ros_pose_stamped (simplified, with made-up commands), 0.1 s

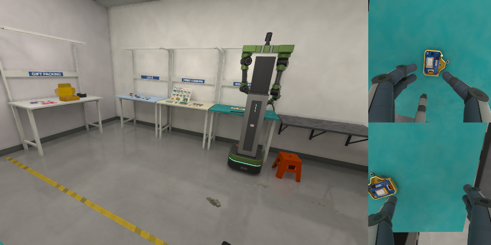R 351 -228 880, 0 0 -100, 6 -100 0, 126, tips 0 -75 145, 12 74 147, -12 74 147. L 335 -82 886, 0 1 -100, 96 27 0, 50, tips 0 34 145, 12 -33 147, -12 -33 146. Base. Camera -2362 141 1369, 89 34 -31, 38 -92 5
right_pose: {position: {x: 0.3506, y: -0.2278, z: 0.8796}, orientation: {x: -1.000, y: -0.031, z: 0.001, w: 0.001}}
right_gripper: {position: 0.1261}
right_thumb: {thumb_x: 0.0000, thumb_y: -0.0752, thumb_z: 0.1454}
right_index: {index_x: 0.0115, index_y: 0.0738, index_z: 0.1467}
right_middle: {middle_x: -0.0115, middle_y: 0.0738, middle_z: 0.1468}
left_pose: {position: {x: 0.3349, y: -0.0822, z: 0.8860}, orientation: {x: -0.605, y: -0.797, z: -0.003, w: 0.003}}
left_gripper: {position: 0.0498}
left_thumb: {thumb_x: 0.0000, thumb_y: 0.0338, thumb_z: 0.1452}
left_index: {index_x: 0.0115, index_y: -0.0331, index_z: 0.1466}
left_middle: {middle_x: -0.0115, middle_y: -0.0332, middle_z: 0.1464}
base: {forward: 0.0000, left: 0.0000, turn_left: 0.000}

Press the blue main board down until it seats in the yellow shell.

right_pose: {position: {x: 0.3506, y: -0.2294, z: 0.8809}, orientation: {x: -0.999, y: -0.032, z: 0.002, w: -0.001}}
right_thumb: {thumb_x: 0.0000, thumb_y: -0.0751, thumb_z: 0.1454}
right_index: {index_x: 0.0115, index_y: 0.0737, index_z: 0.1468}
right_middle: {middle_x: -0.0115, middle_y: 0.0737, middle_z: 0.1469}
left_pose: {position: {x: 0.3349, y: -0.0828, z: 0.8864}, orientation: {x: -0.604, y: -0.797, z: -0.003, w: 0.004}}
left_gripper: {position: 0.0499}
left_thumb: {thumb_x: 0.0000, thumb_y: 0.0339, thumb_z: 0.1452}
left_index: {index_x: 0.0115, index_y: -0.0332, index_z: 0.1465}
left_middle: {middle_x: -0.0115, middle_y: -0.0333, middle_z: 0.1464}
